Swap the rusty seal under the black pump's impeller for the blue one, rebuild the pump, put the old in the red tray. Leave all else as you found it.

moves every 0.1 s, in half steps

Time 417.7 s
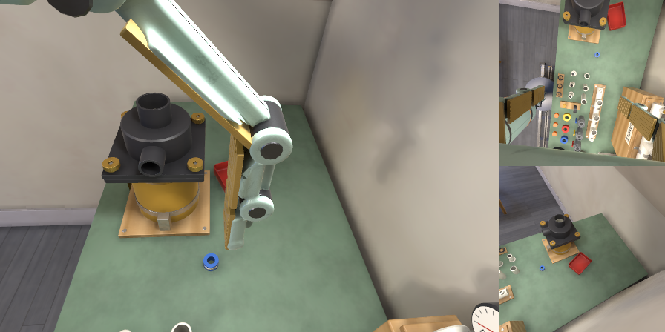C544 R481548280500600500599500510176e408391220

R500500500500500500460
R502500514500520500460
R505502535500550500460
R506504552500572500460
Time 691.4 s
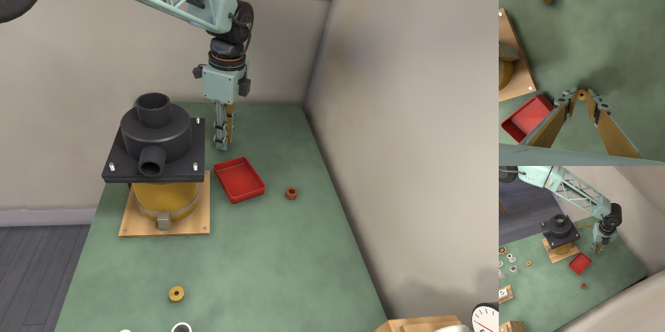C544 R496637420500600500530500595026e442512323

R498408495498468501500
R495394489498456501500
R492378477498448501500
R490372467497444503500
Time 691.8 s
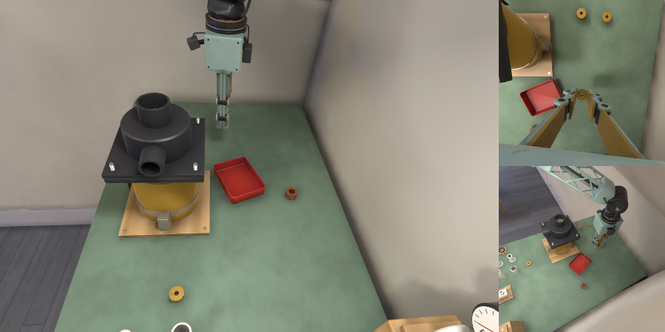C544 R495614416500600501499499600026e440496319

R483380453495444504500
R478384442495444504500
R473396426495444502500
R471408416495444502500
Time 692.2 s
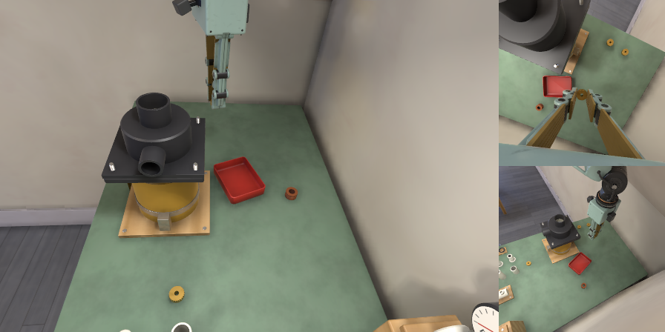C544 R490591404500600500459500591026e436470309

R468424409495448504500
R466434410495450504500
R469458422495458504500
R476486443494468505500
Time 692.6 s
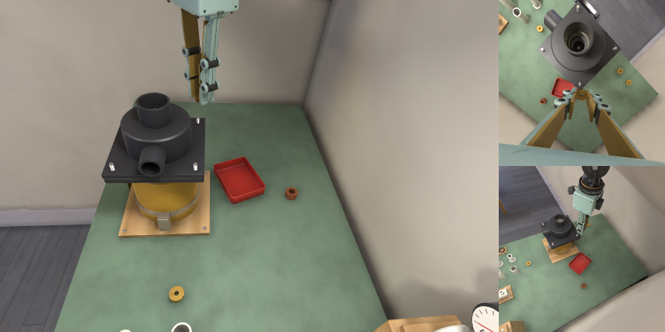C544 R484580388499600500434499575026e430447296

R488520468493482503500
R496540486495490502500
R498534496
hold
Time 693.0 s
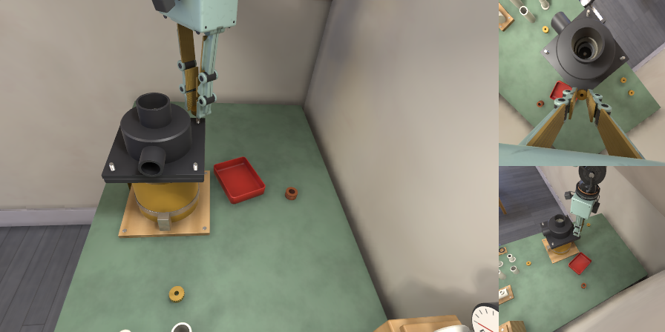C544 R483586384498600497427501568026e431447296

hold
hold
R500512500
R500522500
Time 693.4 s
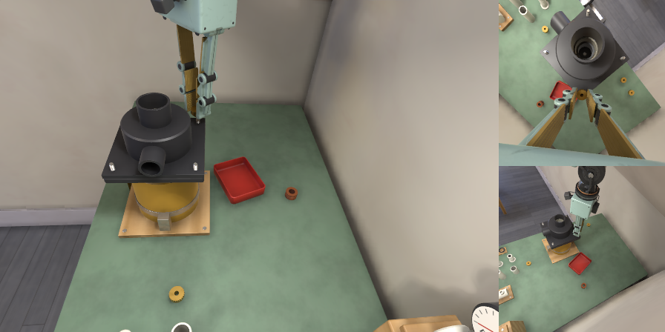C544 R483586384498600497427500568026e431447296

R501526502
R500518500
R500508500
hold
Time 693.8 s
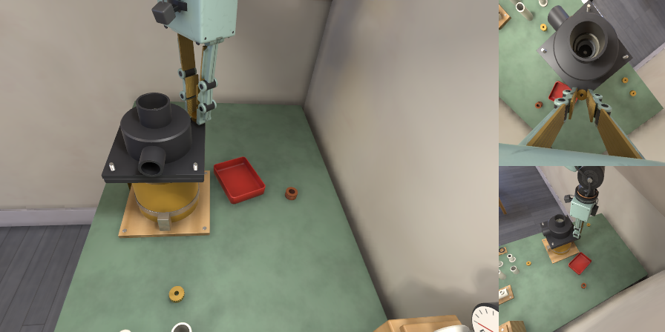C544 R483590384498600497427500568026e431449297

hold
R500504500500534500500
R500504500499566498500
R500504500499584498500
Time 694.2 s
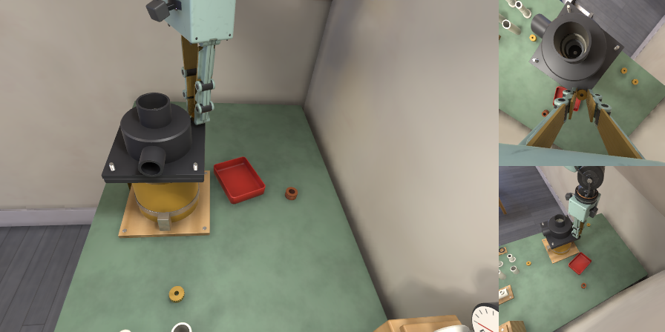C544 R483590384497600498450501587026e431449297

R500504500497586497500
R500504500497586497500
R500504500497586497500
R500504500497586497500
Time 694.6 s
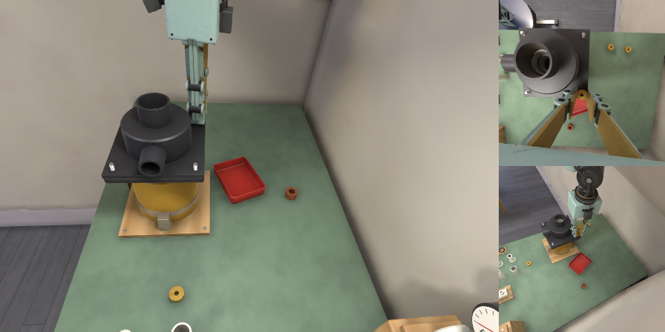C544 R483590384498600498509502600026e431449297

R500504500497586497500
R500504500497586497500
R500504500497586497500
R500504500497584499500
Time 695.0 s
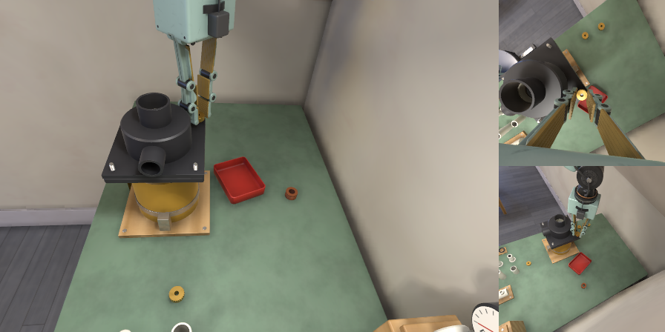C544 R483590384498600498565503576026e431448297

R500502500497584499500
R500502500497586499500
R500502500497586499500
R500502500497584499500
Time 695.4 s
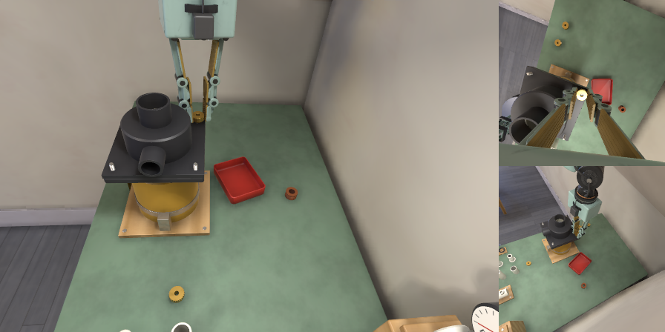C544 R483590384498600498597503525026e431448297

R500502500497584499500
R500502500497584497500
R500502500497584497500
R500502500497584497500
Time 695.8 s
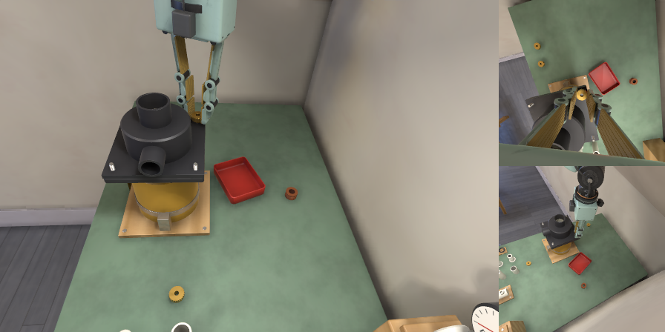C544 R483590384498600497594501465026e431449297

R500502500499586498500
R500502500498586496500
R500502500498584496500
R500502500497584497500
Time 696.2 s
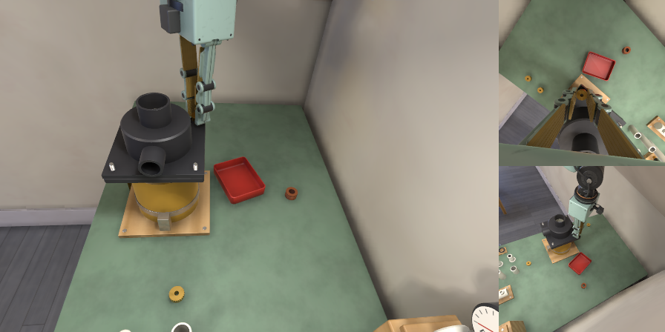C544 R483590384498600498557500418026e431449297

R500502500497584497500
R500502500497584497500
R500502500497584497500
R500502500497584497500
